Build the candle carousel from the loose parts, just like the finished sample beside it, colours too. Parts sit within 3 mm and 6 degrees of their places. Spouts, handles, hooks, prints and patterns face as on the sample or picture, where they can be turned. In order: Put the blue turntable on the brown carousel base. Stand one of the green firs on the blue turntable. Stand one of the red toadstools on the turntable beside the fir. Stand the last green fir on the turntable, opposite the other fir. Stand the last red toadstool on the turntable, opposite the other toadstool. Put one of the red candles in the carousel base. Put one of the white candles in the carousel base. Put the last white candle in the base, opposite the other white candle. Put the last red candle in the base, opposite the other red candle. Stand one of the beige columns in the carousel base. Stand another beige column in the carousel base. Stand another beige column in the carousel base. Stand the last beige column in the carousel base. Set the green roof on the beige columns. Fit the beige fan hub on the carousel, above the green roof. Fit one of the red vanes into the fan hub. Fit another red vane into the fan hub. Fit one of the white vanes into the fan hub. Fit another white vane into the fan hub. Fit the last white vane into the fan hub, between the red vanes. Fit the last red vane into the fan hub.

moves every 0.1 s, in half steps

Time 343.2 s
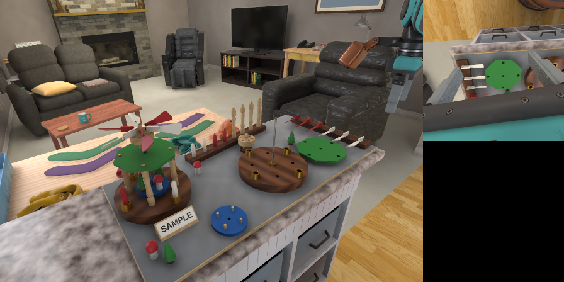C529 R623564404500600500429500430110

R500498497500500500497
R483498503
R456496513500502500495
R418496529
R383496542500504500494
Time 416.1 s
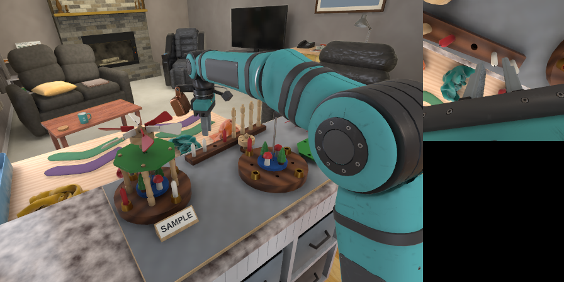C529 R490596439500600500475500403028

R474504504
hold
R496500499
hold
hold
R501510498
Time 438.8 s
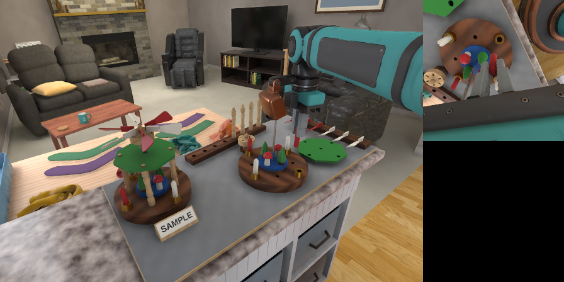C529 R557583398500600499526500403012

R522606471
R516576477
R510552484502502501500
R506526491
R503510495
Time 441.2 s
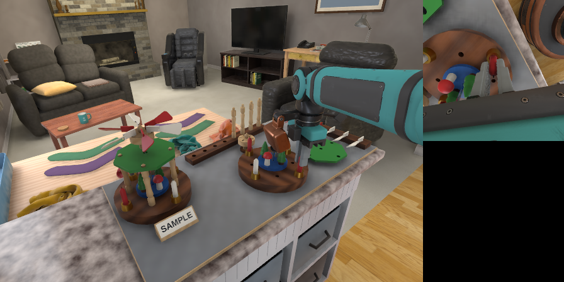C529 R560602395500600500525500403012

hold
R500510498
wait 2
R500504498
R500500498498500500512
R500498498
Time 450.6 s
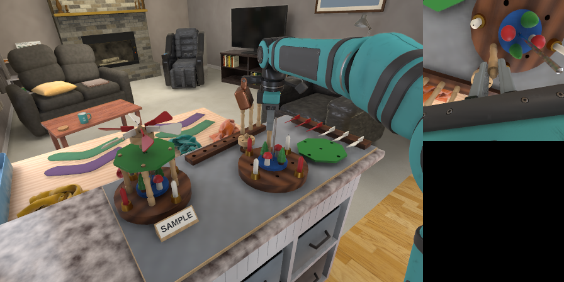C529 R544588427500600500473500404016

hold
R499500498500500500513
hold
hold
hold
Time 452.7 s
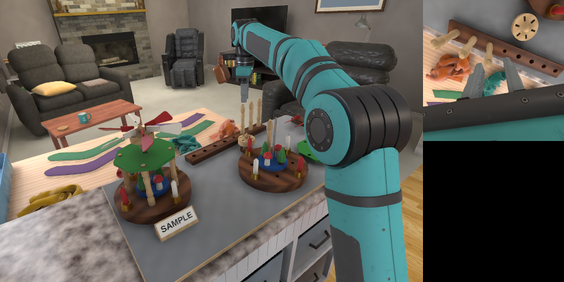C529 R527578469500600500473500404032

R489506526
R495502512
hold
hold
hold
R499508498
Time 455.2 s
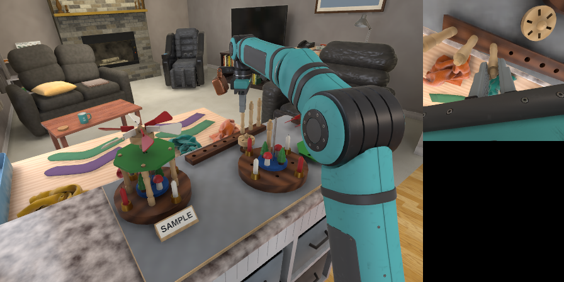C529 R526589472500600500473500404016

R502446491
R502424462
R501404429
R499392401
R500392388
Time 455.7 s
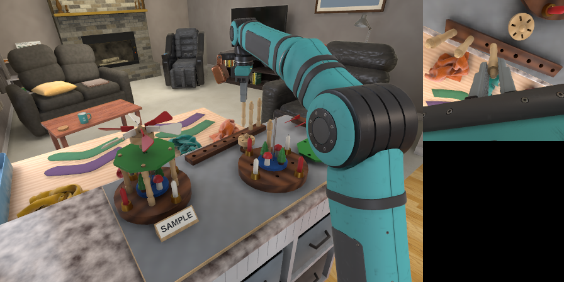C529 R526574464500600500473500404016

R502408379
R502426371
R502450358
R502472350
R503500352
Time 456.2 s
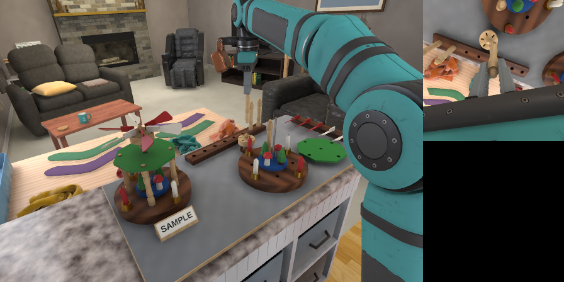C529 R527561438500600500473500404016

R503526362
R501560384
R503584404
R501594427
R502590446
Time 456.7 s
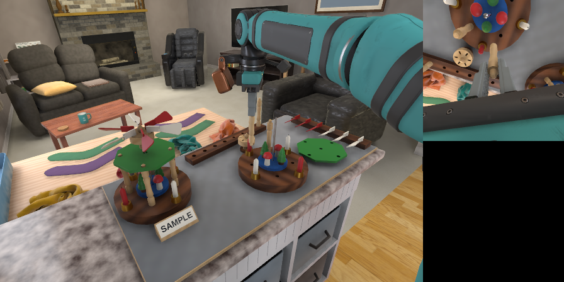C529 R527572416500600500473500404016

R500570463
R499548475
R500526484
hold
hold
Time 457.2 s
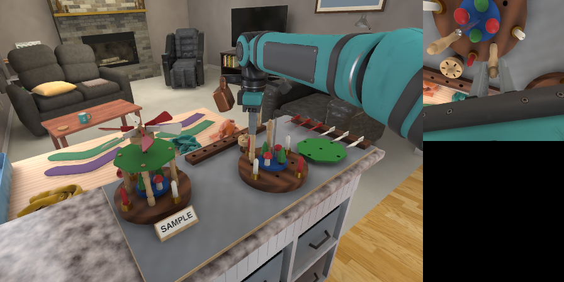C529 R527583411500600500473500404016

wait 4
R499500498
R500504500
R500508500
R499510498
R501510498
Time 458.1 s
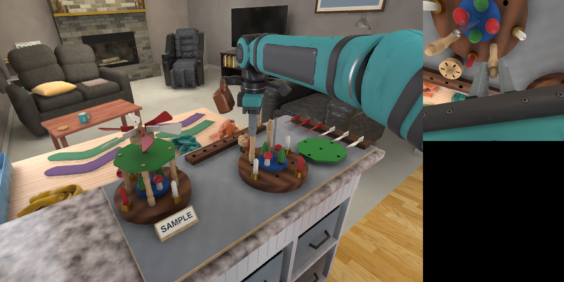C529 R527584411500600500473500404016

R501512496
R501512498
R499512498
R499512498
R499512498
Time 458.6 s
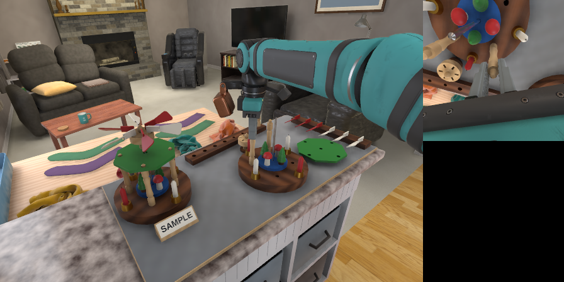C529 R527587411500600500473500404016

R501508496
R501504496
hold
hold
R499500498
hold
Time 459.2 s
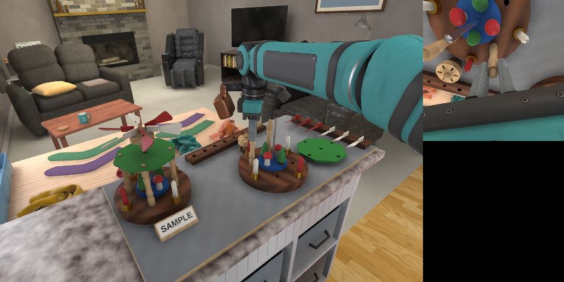C529 R527588411500600500473500404016

R499500498500500500513
hold
hold
hold
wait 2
R501484498
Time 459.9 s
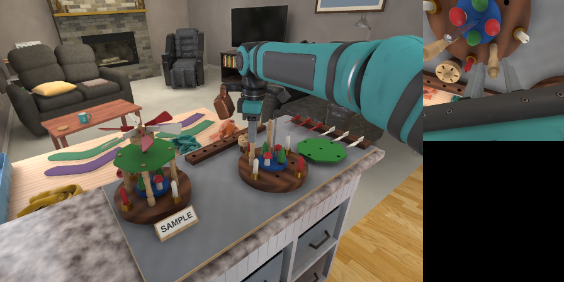C529 R527588411500600500473500404029

R501466498
R501444498
R501428502
R505428532
R509438570500500500503
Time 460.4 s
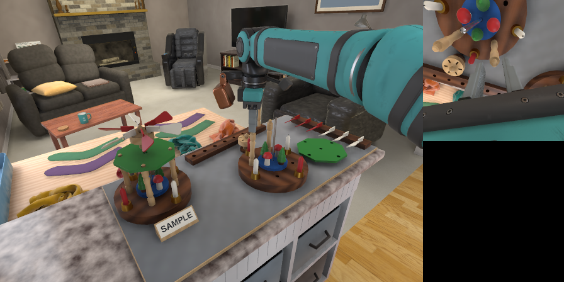C529 R527580411500600500473500404029

R514456612
R518472640
R520484656
R522494662
R522502662
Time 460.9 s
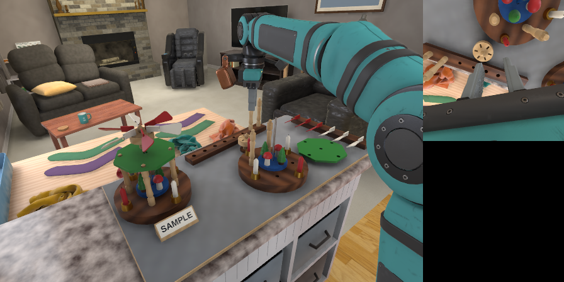C529 R530573438500600500473500404032

R520508656
R519516650
R518520642
R516522626
R515522606
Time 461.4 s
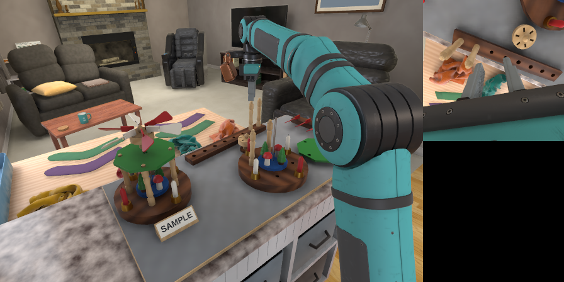C529 R534576468500600500473500404032

R511516576
R508510550
R503504526
hold
hold
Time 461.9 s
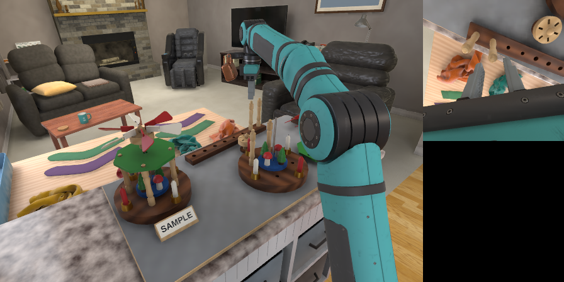C529 R536579480500600500473500404032

hold
hold
R501508496
R501520496
R501540496
R501554496
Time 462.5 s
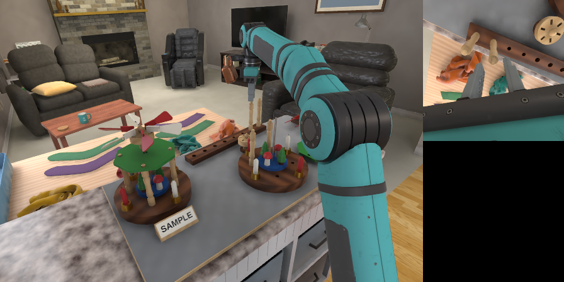C529 R536582480500600500473500404032

R501552498
R501542498
R501524498
hold
R499502496
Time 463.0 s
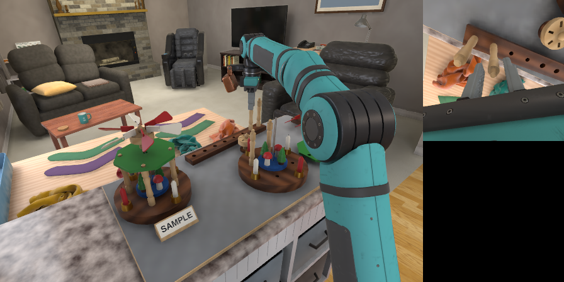C529 R536590480500600500473500404032

R499498496500500500477
hold
hold
hold
hold
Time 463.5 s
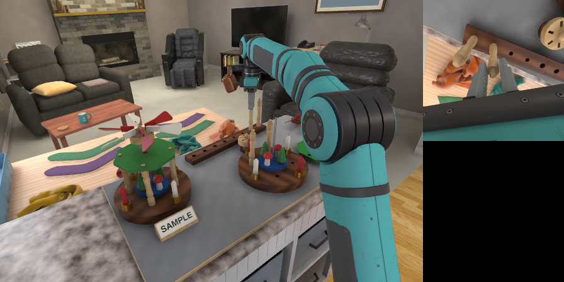C529 R536590479500600500473500404020

hold
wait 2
R499486498
R499476498
R499460498
R504446491
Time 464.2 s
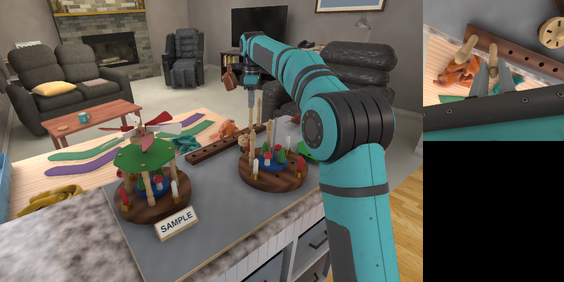C529 R536588480500600500473500404016

R516432454500506500500
R532422412500512500500
R542416376500518500500
R548420360500520500500
R551436355500520500500
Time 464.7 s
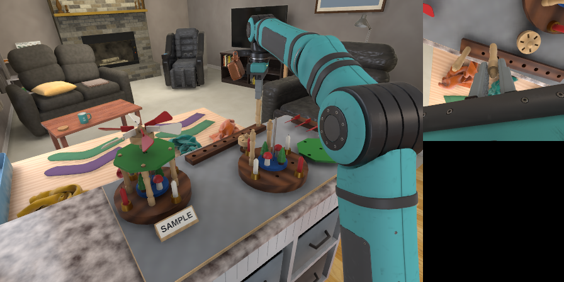C529 R541573464500600500466500406016

R554454351500522500500
R555470345500522500500
R555482339500522500500
R557492334498524501500
R558502334498524501500
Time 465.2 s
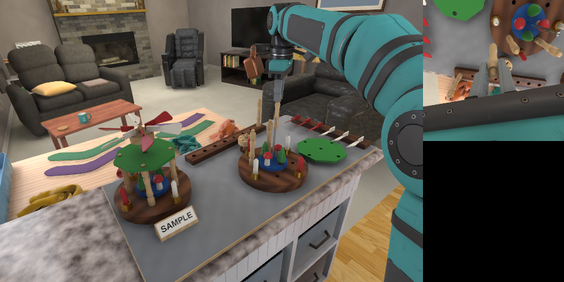C529 R551568437500600500454500411016

R551520351499522498500
R541540378499518498500
R527560419
R514570457
R506564481
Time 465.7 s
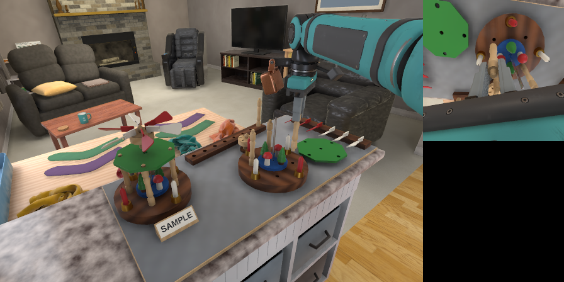C529 R560576412500600499442500418016

R501548492
R501528494
hold
hold
hold
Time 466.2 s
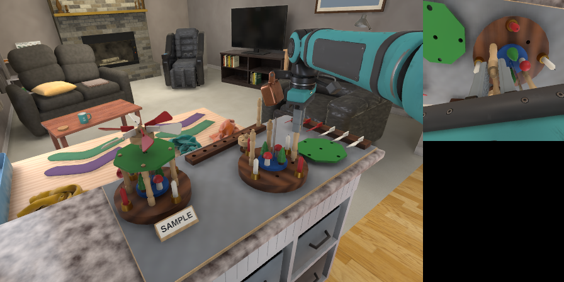C529 R560583411500600499442500418016

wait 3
R499500498
R499504498
R499508498
R500510497
R499510496
R499512496
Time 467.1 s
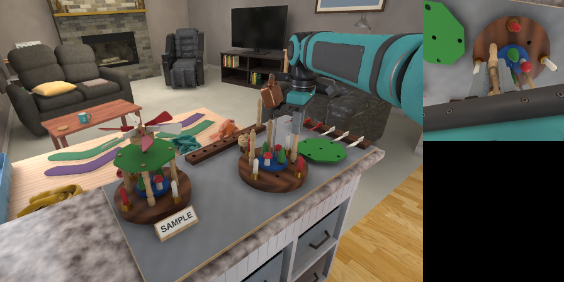C529 R560584411500600499442499418016

R500512497
R500512497
R500510497
R500510497
R499508498
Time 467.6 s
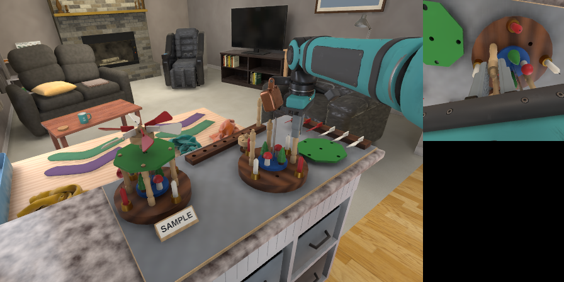C529 R560587411500600499442500418016

hold
hold
hold
R500500497501500502513
hold
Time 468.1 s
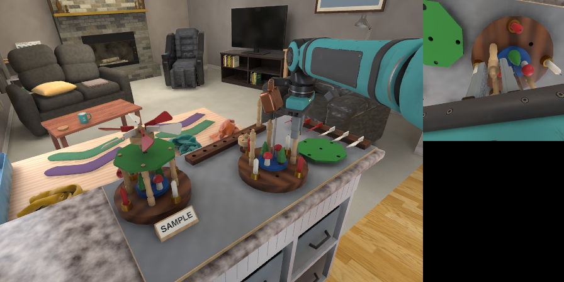C529 R560588411500600499442499418029

hold
hold
hold
hold
hold
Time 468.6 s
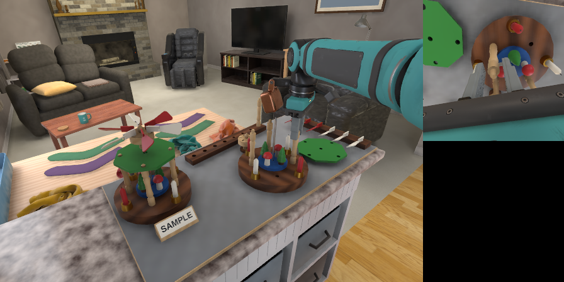C529 R560588411500600500442499418029

hold
R499482496
R499466496
R499442496
R498430504
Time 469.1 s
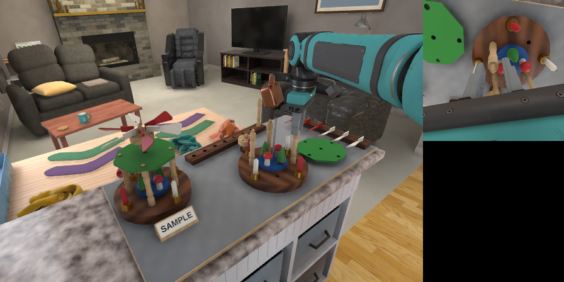C529 R560583411500600500442500418029

R492434540
R484450585
R476464622
R473474639500500500503
R472478640
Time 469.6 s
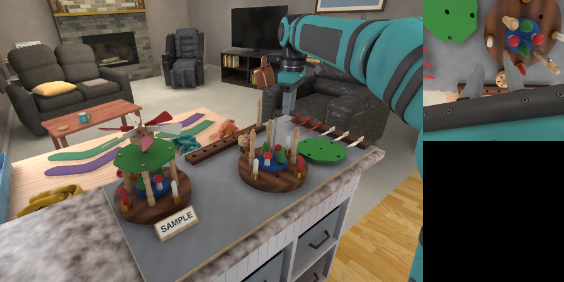C529 R557574430500600499442499418032

R472482637
R474488636
R473496634
R474504636
R472510637
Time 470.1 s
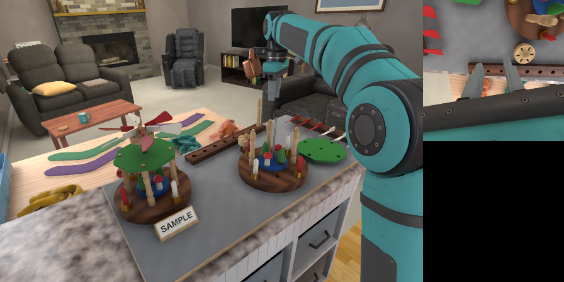C529 R551573458500600500442499418032

R473516639502500499500
R472522637
R475522623
R478520601
R485514572
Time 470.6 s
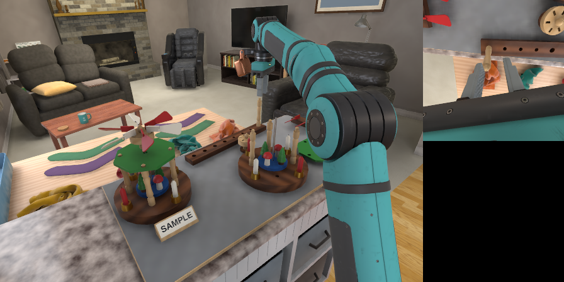C529 R546577483500600500442500418032

R491508546
R496504525
hold
hold
hold
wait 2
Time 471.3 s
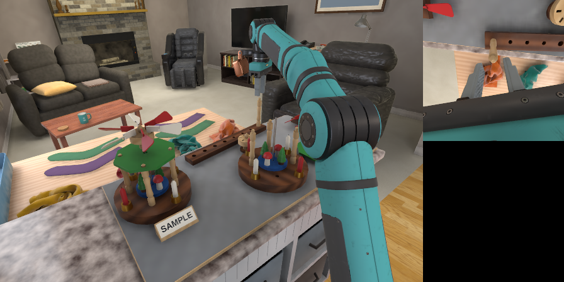C529 R545578488500600500442500418032

R500506497
R500520497
R500540497
R502554496
R500554497
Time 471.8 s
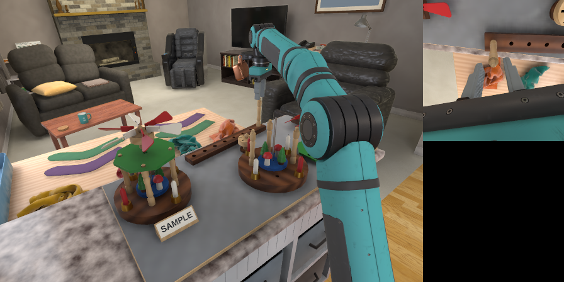C529 R545584488500600500442500418032

R500544497
hold
R499510496
hold
R499498496500500500477
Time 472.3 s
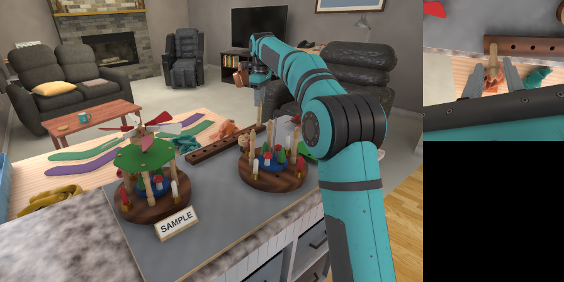C529 R545590488500600500442500418032

hold
hold
hold
hold
R500496497500500500493
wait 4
R500486497
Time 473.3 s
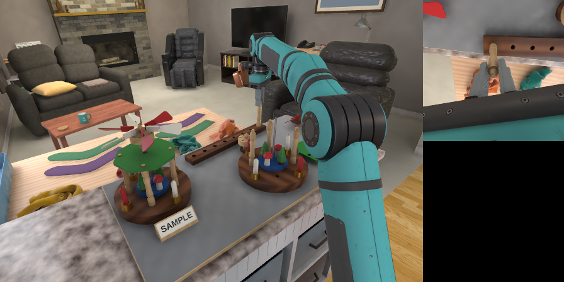C529 R545590488500600500442500418016

R500474497
R500458497
R500444493
R500416468
R500390441
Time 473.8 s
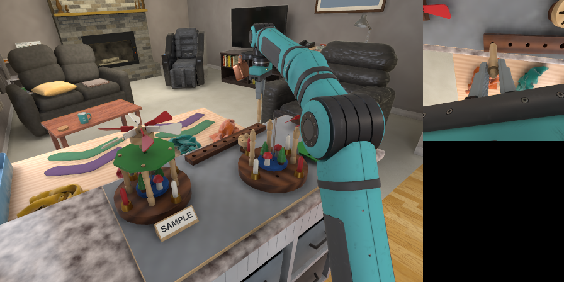C529 R545580486500600500442500418016

R498366418
R497356406
R499356405
R498358404
R499362402
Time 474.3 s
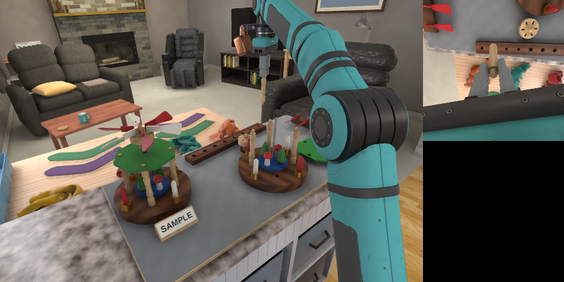C529 R545553468500600500442500418016

R498368396
R498388386
R497410375
R498438359
R497462347
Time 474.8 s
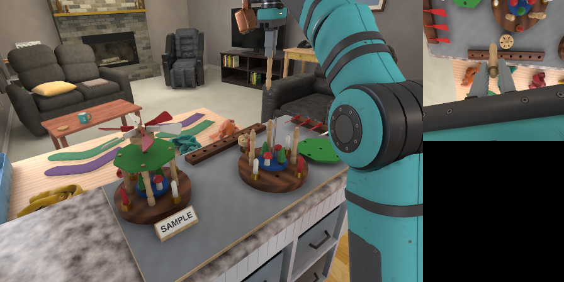C529 R545534445500600500442500418016

R498482337
R497494333
R497512340
R498532355
R498564379
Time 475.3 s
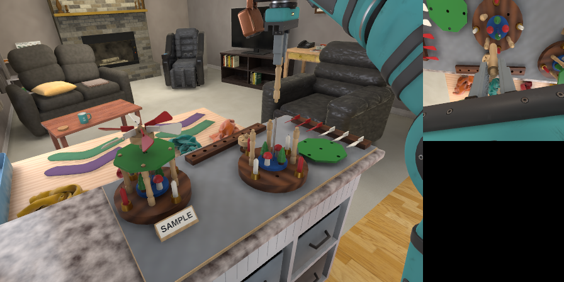C529 R544534417500600500442500418016

R498592404
R499622425
R498640438
R499652447
R499654450
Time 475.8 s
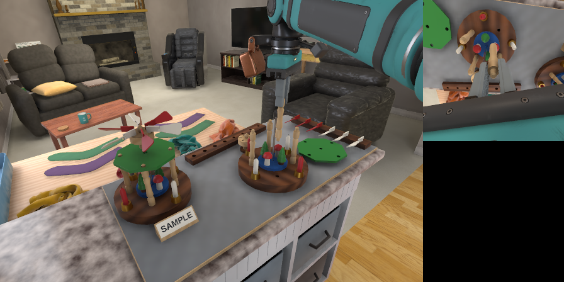C529 R544561400500600500442500418016

R499638457
R499616464
R500584473
R501556480
R501530487
